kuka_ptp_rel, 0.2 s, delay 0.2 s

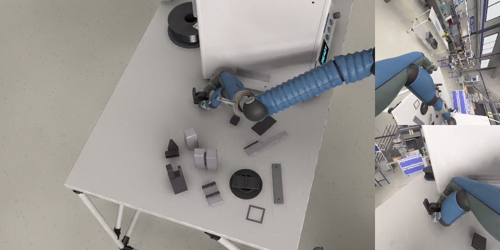R joints 81 18 67 47 40 60 -23, 1024 -365 1025, 67 7 -74, 11 -99 1, 8, tips 28 50 198, 29 96 200, 12 72 100, -19 69 89. L joints 142 61 5 142 -34 51 62, 616 261 1322, 59 -81 3, -75 -53 40, 154, tips 26 17 196, 37 -167 198, 7 -168 200, -22 -169 194. Torso joints 478. Camera 669 531 2386, 24 -48 -85, -94 -32 -9

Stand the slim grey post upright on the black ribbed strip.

R: PTP_REL {A1 0.06, A2 0.02, A3 0.00, A4 0.04, A5 0.05, A6 0.03, A7 -0.05}
R: GRIP(7.8)
R: SET_thumb({thumb_x -0.2, thumb_y -7.1, thumb_z 1.3})
R: SET_index({index_x 0.0, index_y 5.7, index_z 1.0})
